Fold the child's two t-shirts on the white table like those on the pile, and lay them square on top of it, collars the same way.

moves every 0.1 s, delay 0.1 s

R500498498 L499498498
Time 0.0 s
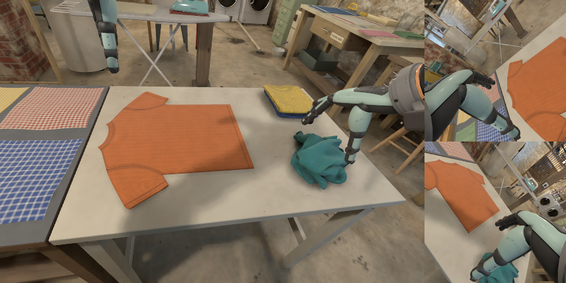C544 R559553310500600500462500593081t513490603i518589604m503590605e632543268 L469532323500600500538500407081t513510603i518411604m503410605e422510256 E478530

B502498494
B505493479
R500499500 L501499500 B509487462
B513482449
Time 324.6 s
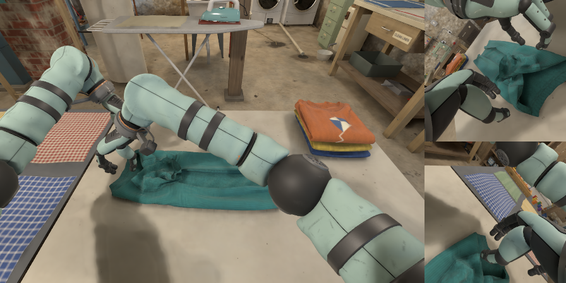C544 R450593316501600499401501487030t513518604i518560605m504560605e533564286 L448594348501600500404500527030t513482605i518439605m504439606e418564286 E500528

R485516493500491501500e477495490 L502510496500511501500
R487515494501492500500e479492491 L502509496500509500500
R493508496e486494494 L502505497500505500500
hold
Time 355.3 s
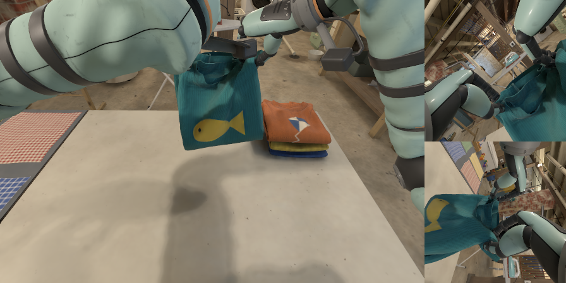C544 R521536336500586550409480535001t516531604i518547605m504543606e587558290 L493536336500587550518549415001t509471604i515459605m504456606e427533289 E500528

B500434498
B500434498
B500437499
B501442499
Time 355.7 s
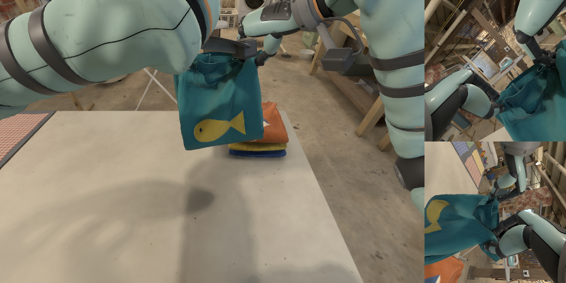C544 R521536336500586550409479535001t516531604i518547605m504543606e585558290 L493536336499587550517549415001t509471604i515459605m504456606e425533289 E500528

B501448499
B500455499
B500464499
B500474499
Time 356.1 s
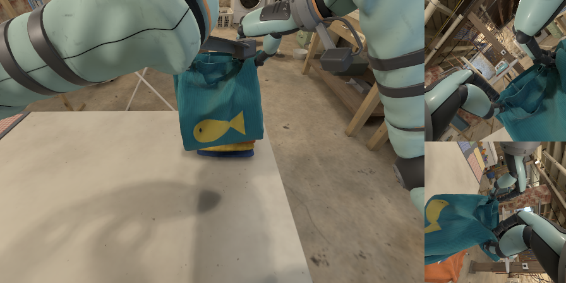C544 R521536336500586550409479535001t516531604i518547605m504543606e584557290 L492536336499587550517549415001t509471604i515459605m504456606e424533289 E500529

B500483500
hold
hold
hold
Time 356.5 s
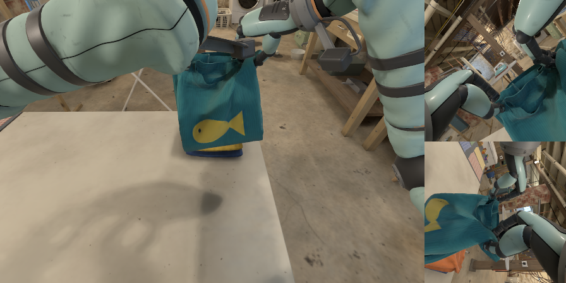C544 R521536336500586550409480535001t516531604i518547605m504543606e585557291 L492536336499587550518549415001t509471604i515459605m504456606e425533289 E500528

L499498498
hold
hold
hold
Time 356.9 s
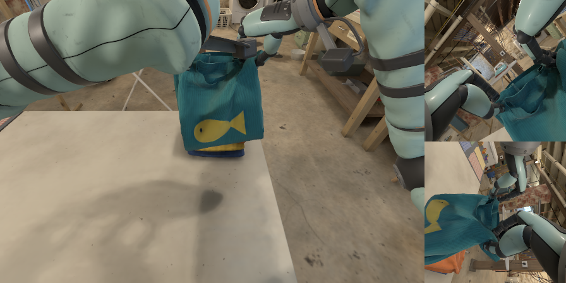C544 R521536336500586550409480535001t516531604i518547605m504543606e586558290 L493536336499587550518549415001t509471604i515459605m504456606e426533289 E500528

hold
hold
hold
hold
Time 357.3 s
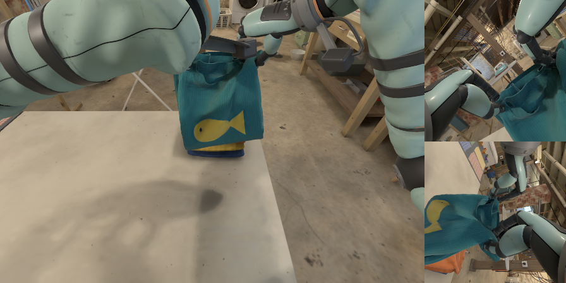C544 R521536336500586550409480535001t516531604i518547605m504543606e586558290 L493536336500587550518549415001t509471604i515459605m504456606e426533289 E500528

hold
hold
hold
hold
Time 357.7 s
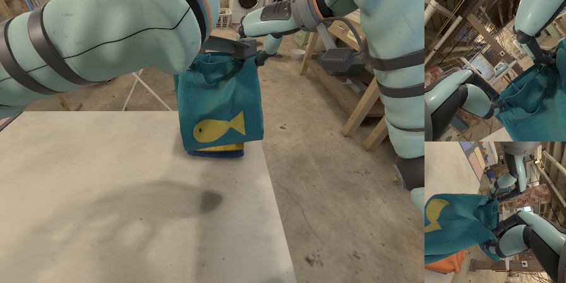C544 R521536336500586550409480535001t516531604i518547605m504543606e586558290 L493536336499587550518549415001t509471604i515459605m504456606e426533289 E500528

hold
hold
hold
hold
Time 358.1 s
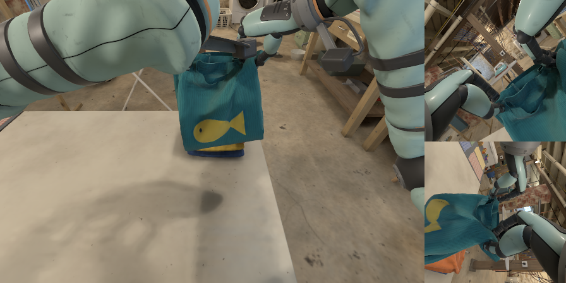C544 R521536336500586550409480535001t516531604i518547605m504543606e586558290 L493536336499587550518549415001t509471604i515459605m504456606e426533289 E500528

R499501504 L499500505
R499504510500501500500 L499502511500501499500
R499506513499501499500 L499505514
R498507513499501499500 L499506515500501499500
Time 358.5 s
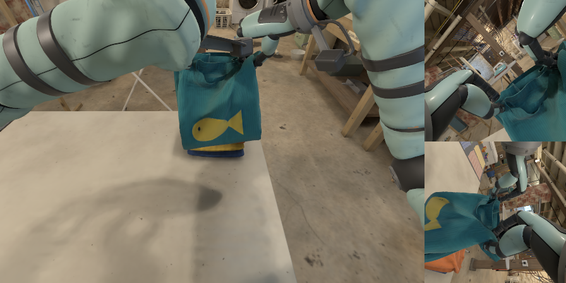C544 R521538340501587549409480536001t516531604i518547605m504543606e584559291 L492538340501587550517549414001t509471604i515459605m504456606e426536290 E500528

R498508513500502499500 L499507516
R499509513 L499507516500501499500
R499510513500501500500 L499508515499501499500
R499511513499502500500 L499509515499501499500
